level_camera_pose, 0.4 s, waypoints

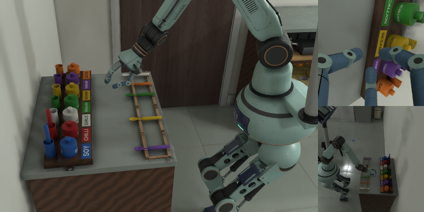R -158 690 1145, -66 71 -24, -75 -62 23, 28, tips 0 -22 146, 19 11 146, -19 11 146. Base. Camera 776, 2 57 82, 100 -4 0
R460673536434571476425438523028t500500500i500500500m500500500 B500500500

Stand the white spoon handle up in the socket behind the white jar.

R478677567432572483437455563028i500499500
